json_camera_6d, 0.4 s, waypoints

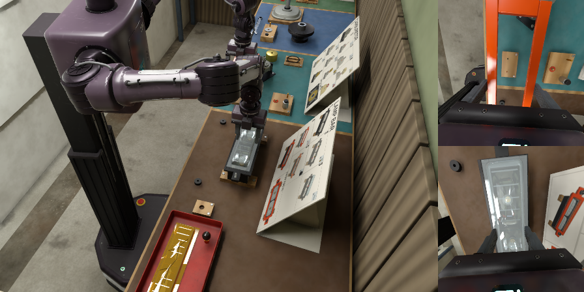R 100 -29 1199, 0 70 72, 96 20 -20, 57. L 90 -312 1406, 0 70 72, 96 20 -19, 97. Base. Camera 950, 0 -70 -72
{"right": {"position": [0.100, -0.029, 1.199], "rotation": [0.285, -0.687, 0.668, 0.959, 0.204, -0.198], "gripper": 0.057}, "left": {"position": [0.090, -0.312, 1.406], "rotation": [0.280, -0.688, 0.669, 0.960, 0.204, -0.192], "gripper": 0.097}, "base": [0.000, 0.000, 0.000]}

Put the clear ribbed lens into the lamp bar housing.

{"right": {"position": [0.099, -0.025, 1.203], "rotation": [0.285, -0.687, 0.669, 0.959, 0.204, -0.198], "gripper": 0.051}, "left": {"position": [0.090, -0.312, 1.406], "rotation": [0.280, -0.689, 0.668, 0.960, 0.203, -0.193], "gripper": 0.089}, "base": [0.000, 0.000, 0.000]}
